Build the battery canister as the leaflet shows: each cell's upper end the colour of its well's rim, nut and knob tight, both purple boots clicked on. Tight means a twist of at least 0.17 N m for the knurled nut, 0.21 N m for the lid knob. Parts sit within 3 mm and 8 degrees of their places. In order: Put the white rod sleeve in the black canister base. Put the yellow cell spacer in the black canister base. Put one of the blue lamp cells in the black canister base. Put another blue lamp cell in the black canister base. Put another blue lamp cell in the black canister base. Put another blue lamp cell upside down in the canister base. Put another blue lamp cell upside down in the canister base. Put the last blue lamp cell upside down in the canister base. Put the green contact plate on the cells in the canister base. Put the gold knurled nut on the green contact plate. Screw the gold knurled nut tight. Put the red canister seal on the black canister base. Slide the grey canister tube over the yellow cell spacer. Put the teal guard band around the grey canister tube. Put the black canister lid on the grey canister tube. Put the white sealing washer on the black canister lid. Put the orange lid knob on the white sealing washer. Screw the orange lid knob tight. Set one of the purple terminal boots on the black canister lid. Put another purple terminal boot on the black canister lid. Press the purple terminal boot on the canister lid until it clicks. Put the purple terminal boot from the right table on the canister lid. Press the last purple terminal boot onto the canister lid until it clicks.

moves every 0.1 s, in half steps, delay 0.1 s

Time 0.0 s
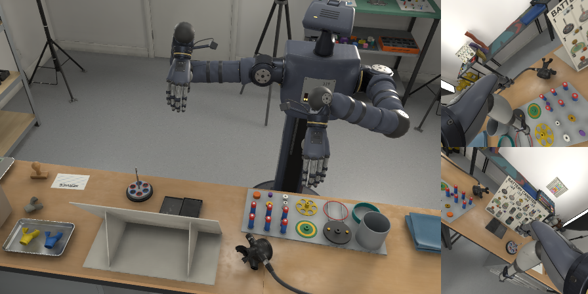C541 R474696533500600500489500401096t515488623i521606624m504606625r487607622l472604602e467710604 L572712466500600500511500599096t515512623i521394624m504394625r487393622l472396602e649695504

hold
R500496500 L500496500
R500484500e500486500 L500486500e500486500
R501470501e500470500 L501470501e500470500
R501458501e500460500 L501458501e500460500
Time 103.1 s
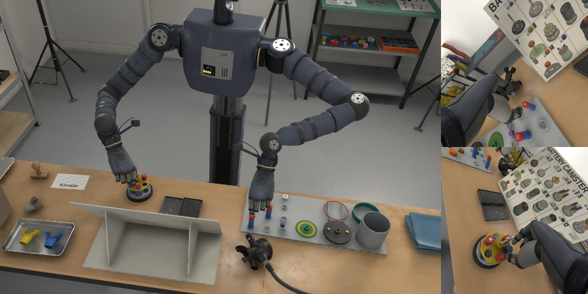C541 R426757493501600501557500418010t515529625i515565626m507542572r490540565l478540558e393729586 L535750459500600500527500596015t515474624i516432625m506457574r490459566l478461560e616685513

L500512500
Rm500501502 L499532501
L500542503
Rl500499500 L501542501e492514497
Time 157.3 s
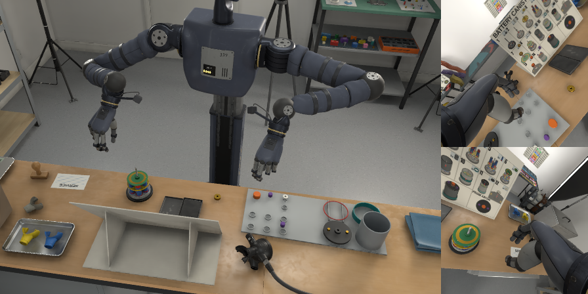C541 R410732512499600500461500408034t515522624i523570625m506572625r490540566l479539560e378711599 L543729479500600500543500590031t515476625i524430626m506430625r490460566l479461559e630674529

R598528474500466497500t500499500i500501500m500499500r500500501l500500501 L598472477501482499500
R599528476500464500500 L593474478500484500500
R600530477500464500500m500501501 L576478483500486500500
R600530477499464499500 L554484489500490500500
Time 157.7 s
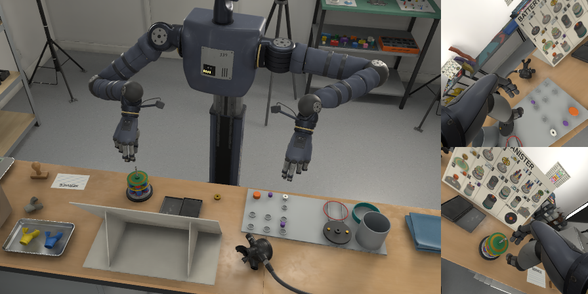C541 R432738506499600501488501401029t515525624i523569625m506570625r490540566l479539560e386721586 L565723474500600500531500595031t515476625i524430626m506430625r490460566l479461559e638672546

R600532480499464499500l500500499 L526492493
R599534481499464499500 L507498496
R599534484499464499500
R600534486500466500500
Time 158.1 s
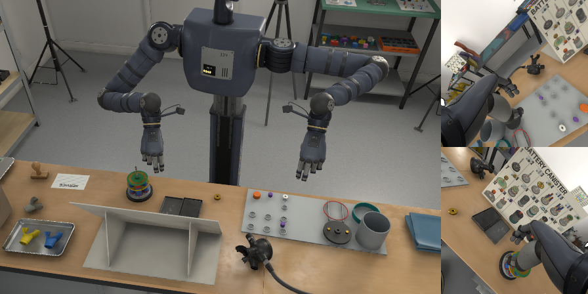C541 R455746501500600500516500401031t515524624i523570625m506570625r490540566l479539560e396728575 L572721472500600500527500596031t515476625i524430626m506430625r490460566l479461559e639672550

R600534486500466500500
R598534487499464499500
R598536487499464499500
R598536487500464497500
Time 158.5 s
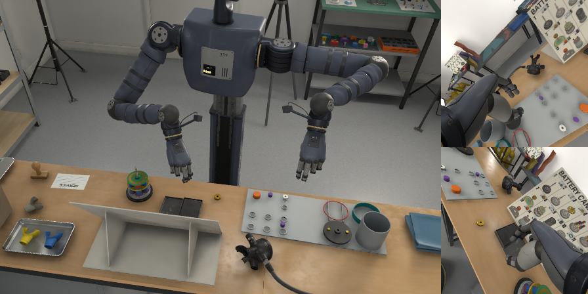C541 R477753497499600500542501409031t515524624i523570625m506570625r490540566l479539559e408733566 L572721472500600500527500596031t515476625i524430626m506430625r490460566l479461559e639672550

R598534487500464497500
R594534488499468499500
R571532493499476499500
R544528495499484499500
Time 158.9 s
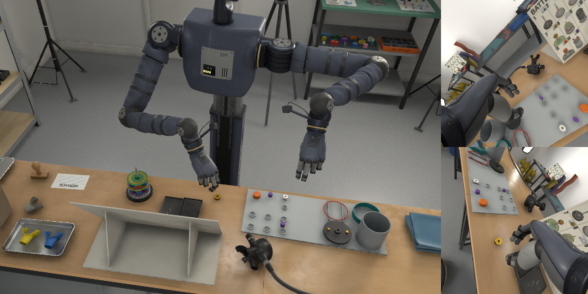C541 R499761494500600500565500424031t515524624i523570625m506570625r490540566l479539559e420734557 L572721472500600500527500596031t515476625i524430626m506430625r490460566l479461559e639672550

R519516497
R503506500500498500500
hold
hold
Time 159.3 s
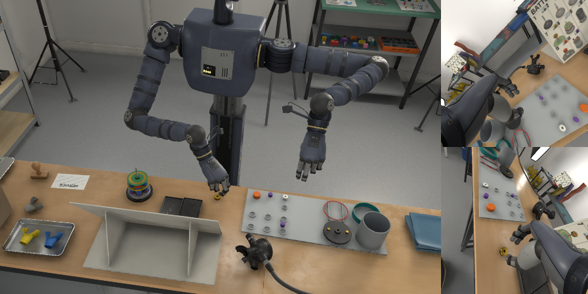C541 R505765494500600500570500429031t515524624i523570625m506570625r490540566l479539559e424735555 L572721472500600500527500596031t515476625i524430626m506430625r490460566l479461559e639672550

hold
R500520500e496500504
R499538501
R497544500501500499500
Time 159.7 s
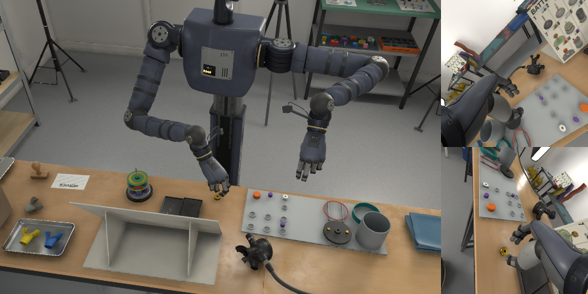C541 R506767494500600500570500429031t515524624i523570625m506570625r490540566l479539559e424735556 L572721472500600500527500596031t515476625i524430626m506430625r490460566l479461559e639671550

R497538500t500503501i500497501m500496500
R499526501t500504501m500495500
R501512501t500504500i500496500m500495500
R500504500t500506500i500494500m500495500
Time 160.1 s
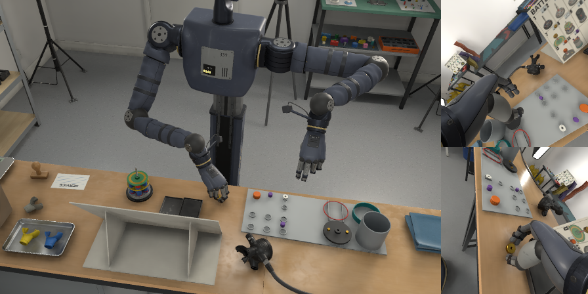C541 R505775494500600501571500429027t515526625i523568626m506567625r490540566l479539559e424737558 L572721472500600500527500596031t515476625i524430626m506430625r490460566l479461559e639671550

Rt500506500i500494500m500495500
Rt500505500i500494500m500494500
Rt500503499i500498499m500499499
Rt500508497i500497498m500497498r500500499
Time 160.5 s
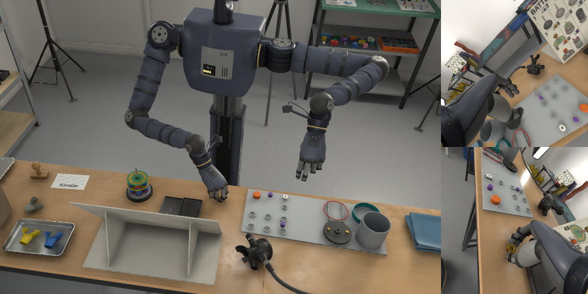C541 R505775494500600500571500429019t515529625i524563626m506563626r490540566l479539559e424737558 L572721472500600500527500596031t515476625i524430626m506430625r490460566l479461559e639671550

Rt501513496i499495498m500495497r500500497l501500497
Rt501515495i499494498m500494497
Rt501514496i499493498r500500497
R499496501r500500497l501501497
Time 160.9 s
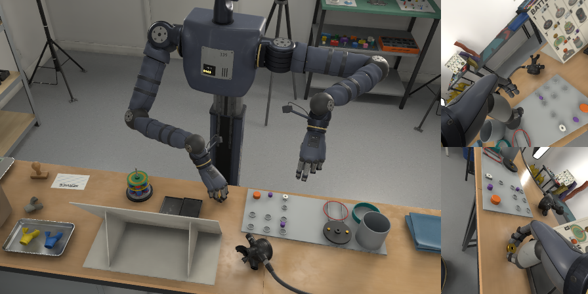C541 R505776494500600501570500429017t515530624i524563625m506563625r490540564l479539557e424737558 L572721472500600500527500596031t515476625i524430626m506430625r490460566l479461559e639671550

R493474501499498499500r500500497
R479450500499494499500r500500497
R446442503500482500500r500500497l500500498
R416448505500470500500
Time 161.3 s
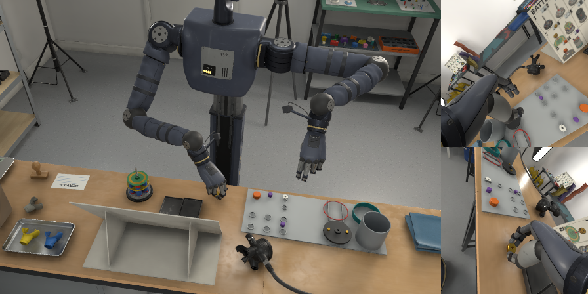C541 R503770494501600500572499431017t515531624i524563625m506563625r490540560l479540554e422735558 L572721472500600500527500596031t515476625i524430626m506430625r490460566l479461559e639671550

R401452503500464500500
R399454504500464500500r500501498l500501498
R399454504500464500500
R399454504503464500500
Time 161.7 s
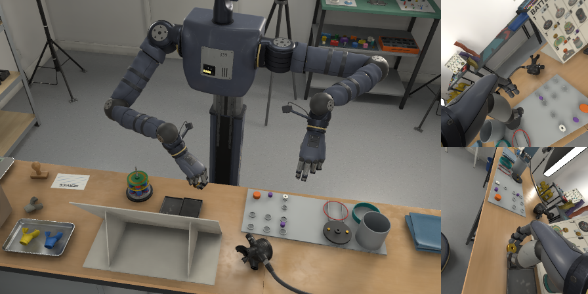C541 R483759495500600499587499450017t515531624i524563625m507563625r491540558l479540552e404725559 L572721472500600500527500596031t515476625i524430626m506430625r490460566l479461559e639671550

R398454506503464500500r499501499l500501499
R398456506500466500500
R398456506500466500500
R398456506500466500500r500502499
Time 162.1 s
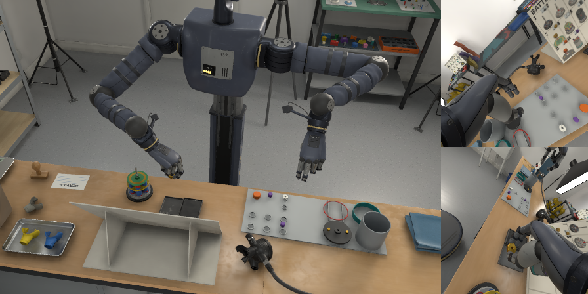C541 R461749496500600499597500475017t515531624i524563625m506563625r490541557l478541551e392715563 L572721472500600500527500596031t515476625i524430626m506430625r490460566l479461559e639671550

R398458506501466499500
R403462506503468500500
R423478504501476501500
R449496503501484501500
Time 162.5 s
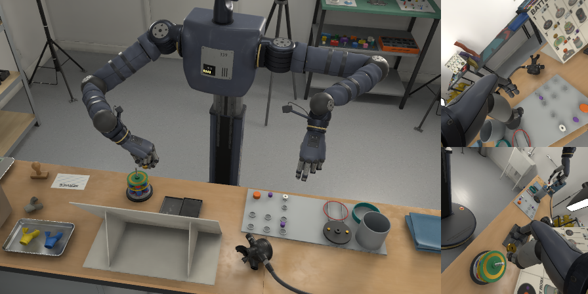C541 R438740498501600499600499500017t515531624i524563625m506563625r490543556l478542551e385707566 L572721472500600500527500596031t515476625i524430626m506430625r490460566l479461559e639671550

R474502501500492500500
hold
R500502500501500501500
hold
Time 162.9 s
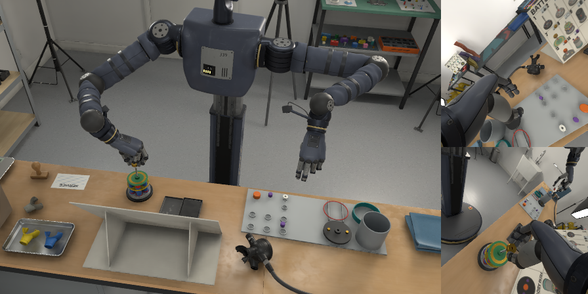C541 R432739498501600499600499508017t515531624i524563625m506563625r490543556l478542551e384705567 L572721472500600500527500596031t515476625i524430626m506430625r490460566l479461559e639671550

hold
hold
R500502500
R500504500501500501500
R501508501504500502500
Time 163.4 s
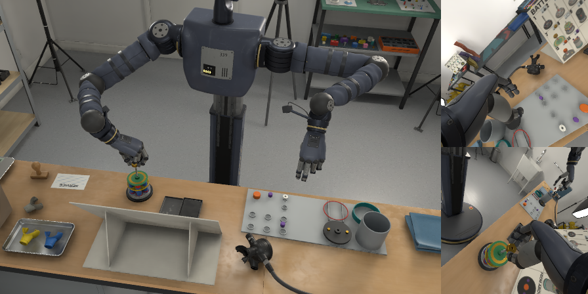C541 R432740498500600500600500508017t515531624i524563625m506563625r490543556l478542551e384705566 L572721472500600500527500596031t515476625i524430626m506430625r490460566l479461559e639671550

R501508501
R500510500
R500510500
R500508500
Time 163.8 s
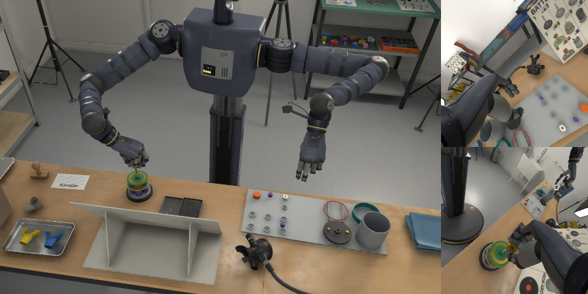C541 R432742498500600502600500508017t515531624i524563625m506563625r490543556l478542551e385706566 L572721472500600500527500596031t515476625i524430626m506430625r490460566l479461559e639671550

R500508500
R500508500
hold
hold
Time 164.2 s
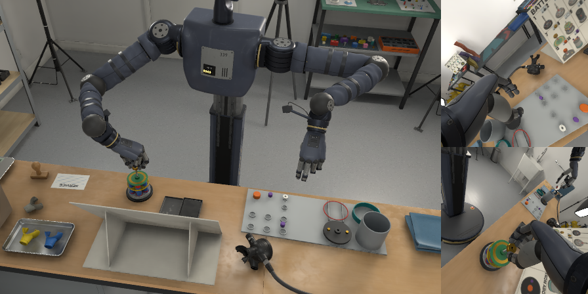C541 R432744498500600502600500508017t515531624i524563625m506563625r490543556l478542551e385707566 L572721472500600500527500596031t515476625i524430626m506430625r490460566l479461559e639671550

hold
R500520500
R500540500
R501540501
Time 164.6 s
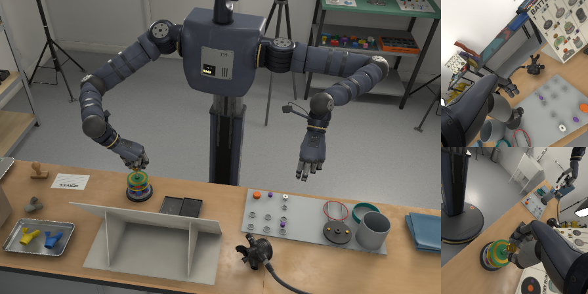C541 R432745498500600501600500508017t515531624i524563625m506563625r490543556l478542551e385707566 L572721472500600500527500596031t515476625i524430626m506430625r490460566l479461559e639671550

R500530500
R500516500
hold
hold
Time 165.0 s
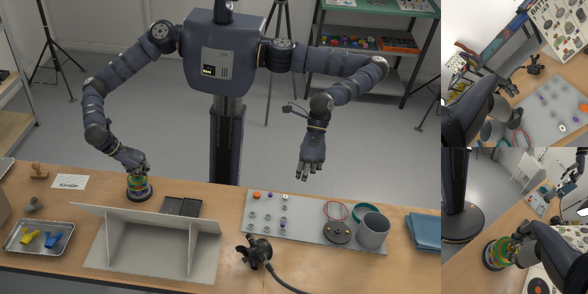C541 R432752498500600502600500508017t515531624i524563625m506563625r490543556l478542551e387710567 L572721472500600500527500596031t515476625i524430626m506430625r490460566l479461559e639671550

R499500501
hold
Rt502513497i498492498
R500500500500522500500
R500502500497564500500t502514496m499493498
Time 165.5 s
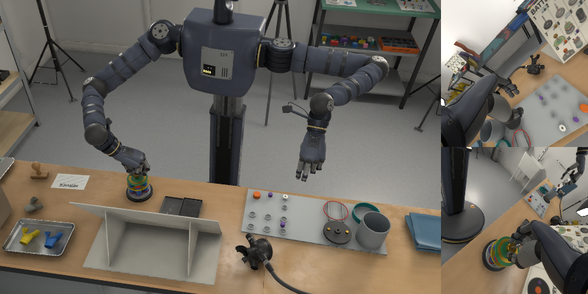C541 R432752498500600502600500505017t515530624i524562625m506563625r490543556l478542551e386710567 L572721472500600500527500596031t515476625i524430626m506430625r490460566l479461559e639671550

R500502503496594501500
R500500503497602500500m500494498
R501500501499598499500i499491497
R500500500500594500500
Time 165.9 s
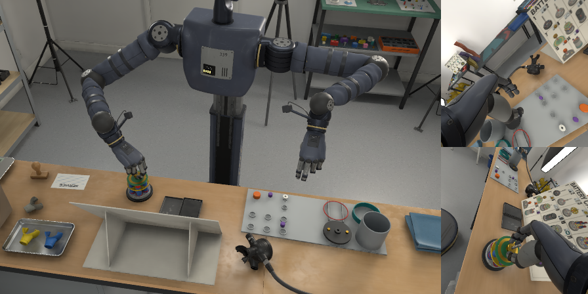C541 R432753499500600500580500440017t516531624i523563626m506562625r490543556l478542551e381710581 L572721473500600500527500596031t515476625i524430626m506430625r490460566l479461559e639671550

R500500500500594500500e501516531
R501500501499594501500
R501500501499594501500
R501500499500596500500
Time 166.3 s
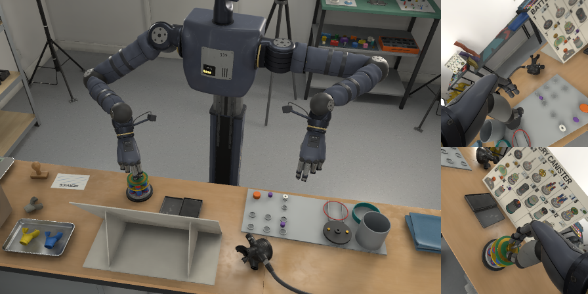C541 R432753499500600500521500402017t516531624i524562625m507562625r490543556l478542551e381713589 L572721472500600500527500596031t515476625i524430626m506430625r490460566l479461559e639672550

R501502499501600501500
R500502500501604501500
R501500499500594503500t500510497i499494498m500496498
R501500499501560504500t500503499i500498499m500499499
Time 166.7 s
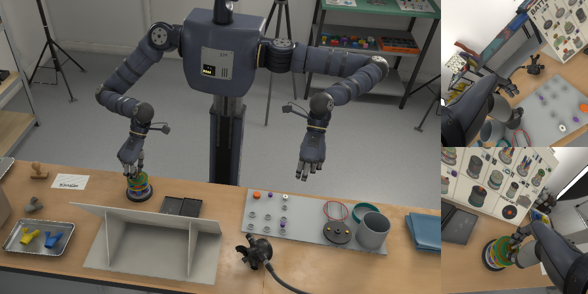C541 R432753499501600499448500414017t516530624i524562625m507562625r490543556l478542551e392726581 L572721472500600500527500596031t515476625i524430626m506430625r490460566l479461559e639672550

R501500501503526503500t500499500i500501500m500501500
Rt501498500i500503500m500502500
Rt501497500i500504500m500503500
R500500500t500496500i500505500m500505500
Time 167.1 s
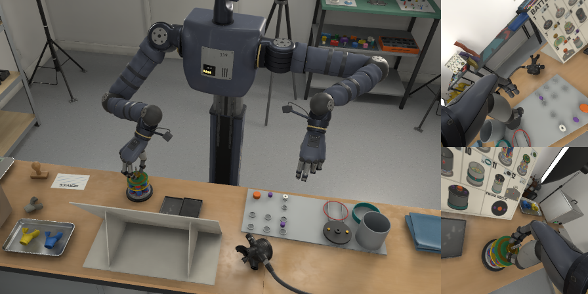C541 R432753499500600500433500426021t516528625i524564625m507564625r490543556l478542551e399731576 L572721472500600500527500596031t515476625i524430626m506430625r490460566l479461559e639672550

Rm500505500r500499502l500499501
R500500500500500500500t499498500r500498506l500498505
Rr500498505l500499504
R499500501500490500500r500497505l501499506
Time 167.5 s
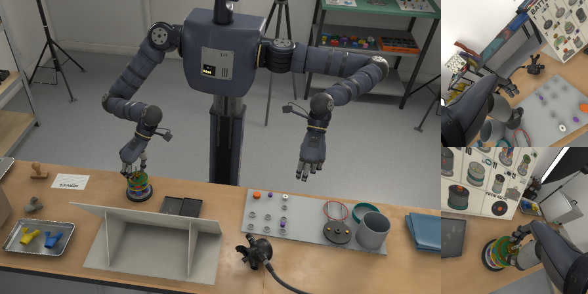C541 R432753499500600500433500426029t516525624i524569625m507569625r490541559l478540553e399731576 L572721472500600500527500596031t515476625i524430626m506430625r490460566l479461559e639672550

R500500500500450500500r500498503
R500500500500410500500r500499503l501499504
R499500501501394499500l500500502
R499498501500394497500r500501502
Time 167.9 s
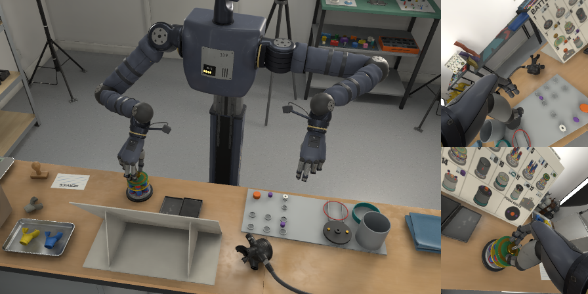C541 R432753499499600501473501404030t515524624i524569625m507570625r490539564l479539559e391726582 L572721472500600500527500596031t515476625i524430626m506430625r490460566l479461559e639672550

R499496499497398497500l500500501e445428528
R499498499499404499500
R499498499499408499500
R499498499500410497500r500500501
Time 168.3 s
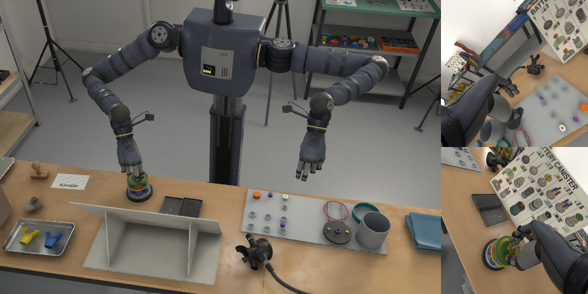C541 R432753499499600501547501412030t515524624i524569625m507570625r490540565l479539560e380712588 L572721472500600500527500596031t515476625i524430626m506430625r490460566l479461559e639671550

R497498500500408497500
R500500500500402497500
R501500499500398497500t500505500i500495500m500495500
R501500499500394500500
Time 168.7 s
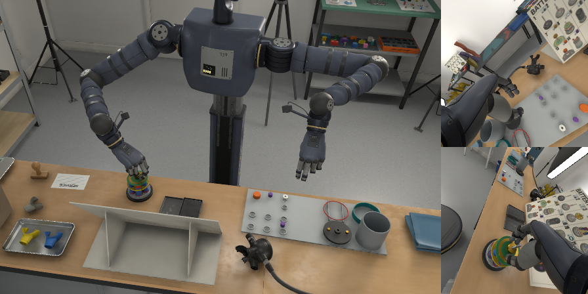C541 R432753499500600500594500466029t515524624i524569625m507570625r490540566l479539560e381709579 L572721473500600500527500596031t515476625i524430626m506430625r490460566l479461559e639671550

R501498499500410500500t500505500i500495500m500495500
Rt500505500i500495500m500495500
R500500500500510500500t499500500i500495500m500495500
R499500501500560500500i499499500m500495500
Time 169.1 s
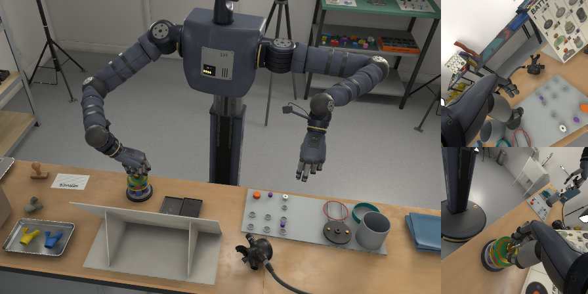C541 R432753498500600500599500513019t515528625i524563626m507563625r490540566l479539560e386709566 L572721472500600500527500596031t515476625i524430626m506430625r490460566l479461559e639671550

R497500503501592501500t500504499i499498499m500499500
R497500503501600501500t501511498i499496499m500498499r500500499l500500499
R499502501500600500500t502515496i499493498m499495497r500500497l500500497
R501500501497596500500t502517495i499491497m499492496l501500497
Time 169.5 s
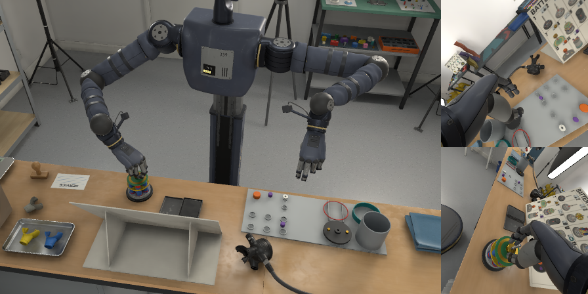C541 R432753498499600501586501449018t515529625i524563626m507562626r490540566l479539559e381709579 L572721472500600500527500596031t515476625i524430626m506430625r490460566l479461559e639671550

R501500501497592500500t502516495r500500497
R500500500500592500500m500493497r500500497l501501497
R500500500500592500500r500500497e519538507
R503500500499596501500r500500497
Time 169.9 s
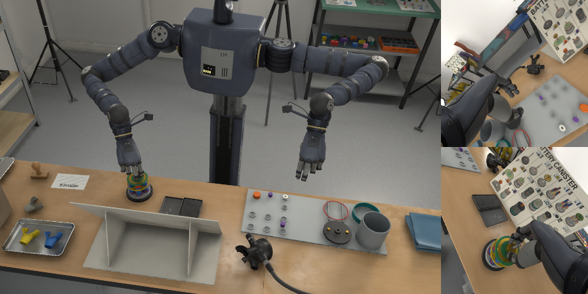C541 R432753499500600501532501405016t515530624i525562625m506562625r490540562l479540556e379710588 L572721472500600500527500596031t515476625i524430626m506430625r490460566l479461559e639671550

R501500499499602501500t502515496r500500497l500500498
R501500499499604501500
R501500499501606501500t503514496i498492498
R501500499501582501500t501507498i499496499m500497499
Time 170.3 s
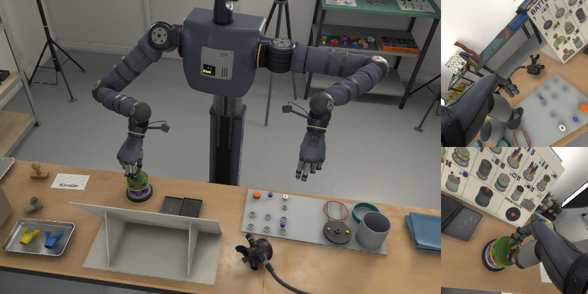C541 R432753499501600500457500410016t514530624i525562625m506562625r491540559l479540553e389723583 L572721472500600500527500596031t515476625i524430626m506430625r490460566l479461559e639672550

R503500500500540503500t499500500i500501500m500501500r500500501l500500501
R500500500500486503500t500499500i500502500m500502500
R500500500500432500500t501498500i500503500m500503500e444460539
R499500501500402500500t501497500i500504500m500503500
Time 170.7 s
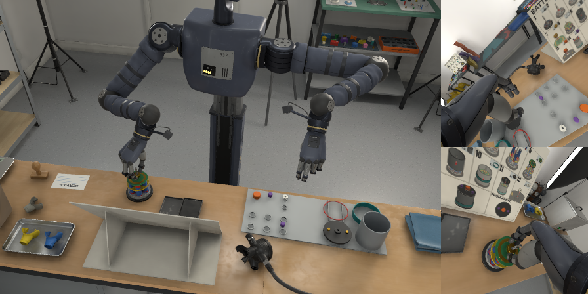C541 R432753498500600500446500416020t514528625i524563625m506564625r491540559l479540554e396728577 L572721472500600500527500596031t515476625i524430626m506430625r490460566l479461559e639672550

R499500501500392500500t501495500i500506500m500505500r500500502l500500502 L499498501
R500498500500396497500t500497500l500499504
R500498500500404497500e457436517
R500498500499410499500i499501500r500500502
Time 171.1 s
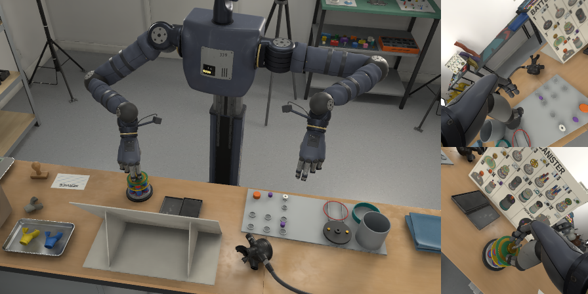C541 R432753499500600501522501402030t515524625i524569625m506569625r491540561l478539557e382715587 L572721473500600500527500596031t515476625i524430626m506430625r490460566l479461559e639672550

R499498499499410499500l500500502
R499498499499410499500r500500502
R499500499500406497500r500500502
R499500499501400499500t500503500i500498500m500498500r499501503
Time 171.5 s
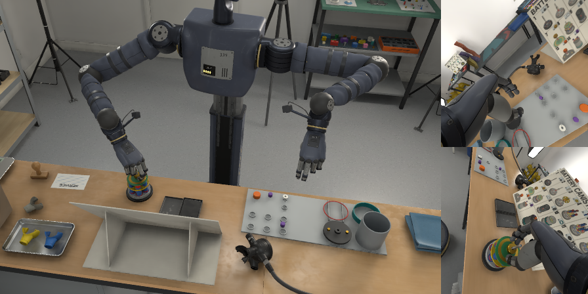C541 R432753499499600500579501439030t515524625i523570625m506569625r491539563l478539559e378707584 L572721473500600500527500596031t515476625i524430626m506430625r490460566l479461559e639672550

R501500499501396499500t500506500i500495500m500495500
R501498499501396499500i500495500
R501498499500428500500t500505500i500495500m500495500
R500500500500476500500t501500500i500495500m500495500
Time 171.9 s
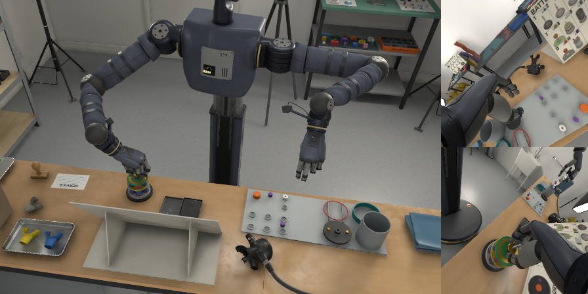C541 R432753498500600500600500509021t515528625i523565626m506565625r490540566l478539559e384708569 L572721472500600500527500596031t515476625i524430626m506430625r490460566l479461559e639672550

R500500503501530501500i500497500m500495500
R500500503501576501500t500503499i500498499m500499499
R497500503500598500500t501511498i500497499m500499499r500500499
R497500503500602500500t501516496i499495498m500497498r500500497l501500497
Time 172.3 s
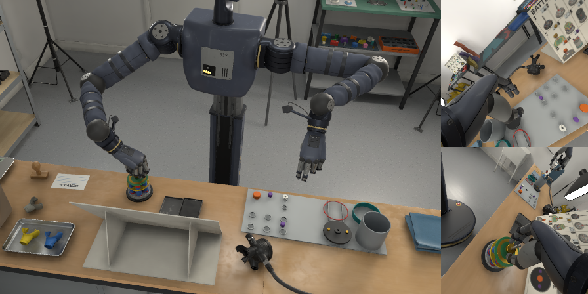C541 R432753498500600501597501477020t515528625i524563625m506562625r490540566l478539559e383708572 L572721472500600500527500596031t515476625i524430626m506430625r490460566l479461559e639672550

R501500501500598500500t502517495i499493498m500493497
R501500501499592501500i498492497r500500497
R503500500497588500500t503514496r500500497l501501498
R503500500499590499500l501501498
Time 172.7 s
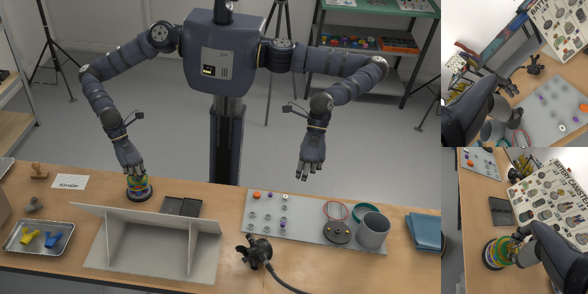C541 R432753499499600501558501418017t514531624i524564625m507563625r490540563l479539556e378707585 L572721472500600500527500596031t515476625i524430626m506430625r490460566l479461559e639672550

R503500500500592500500i499492498r500500497l501501498e523542501
R503500500499596501500l500500498
R503500500499602501500r500501497l500500498
R503500500499606501500
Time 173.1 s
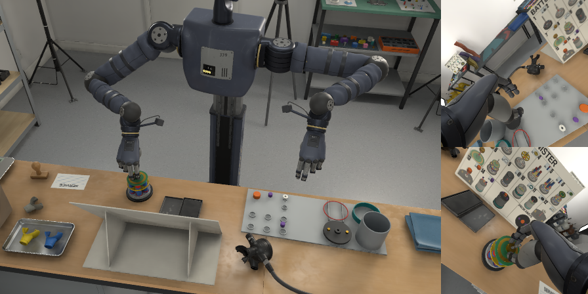C541 R432753499500600500490501400017t514530624i524563625m507562625r490540560l479540554e382715586 L572721472500600500527500596031t515476625i524430626m506430625r490460566l479461559e639672550

R501500499500602503500t502512497i499493498m499495498l500500499
R501500499501570501500t501504499i500497499m500498499r500499500
R501500499501532501500t500499500i500501500m500501500r500499501l500500501
Rt500498500i500502500m501502500
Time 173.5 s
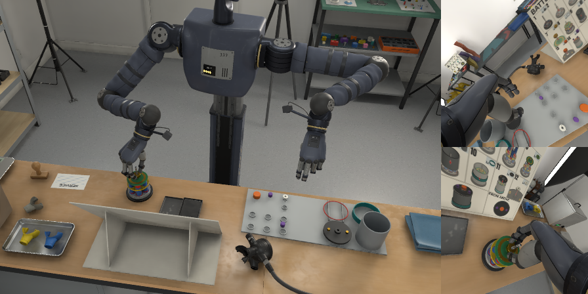C541 R432753499501600500435501424018t514530624i524563625m506563625r490540558l478540552e395727576 L572721472500600500527500596031t515476625i524430626m506430625r490460566l479461559e639672550

R500500500499504501500t501497500i500504500m500503500r500500501
Rt501496500i500505500m500504500
R503500500500500500500t501496500m500504500r500500502l500500502
Rm500503500
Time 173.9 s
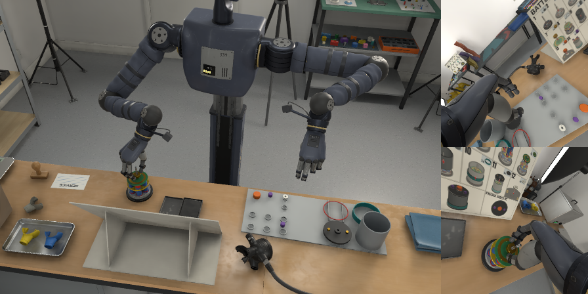C541 R432753499500600500433500426026t514526625i524568625m507567625r490540559l478540554e397728575 L572721472500600500527500596031t515476625i524430626m506430625r490460566l479461559e639672550

Rt501499500r500500502
R499498501500494500500r500500502l500500502
R497498500500458500500m500501500r500500502e463474525
R499500499500418500500r500500502
